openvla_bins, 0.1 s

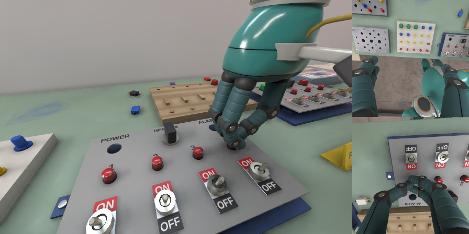R 93 28 190, -1 83 55, -95 16 -25, 0, tips 0 -3 143, 12 4 145, -12 4 145. L -360 -176 -109, 0 84 55, 95 -16 26, 126, tips 0 75 145, 12 -74 147, -12 -74 147. Base. Head -18 33. Camera 184, 0 -84 -54

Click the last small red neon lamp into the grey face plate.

128 124 125 128 128 128 0 128 128 128 128 128 128 128 128 128 128 128 128 128 128 128 255 128 128 128 128 128 128 128 128 128 128 128 128 128 128
